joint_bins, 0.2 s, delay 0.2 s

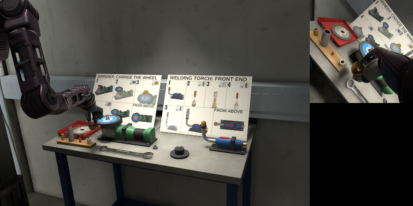R joints -32 14 14 116 20 -50 -1, 288 -282 114, 0 0 -100, 100 -10 0, 22, tips 13 15 105, 13 62 105, 5 37 54, -8 35 48, -18 34 44. Torso joints 940. Base. Camera -854 -672 550, 95 9 -29, 7 -99 -7

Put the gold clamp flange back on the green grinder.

158 135 124 106 131 120 126 23 128 128 128 128 128 128 128 128 128 128 128 128 128 128 128 128 128 128 128
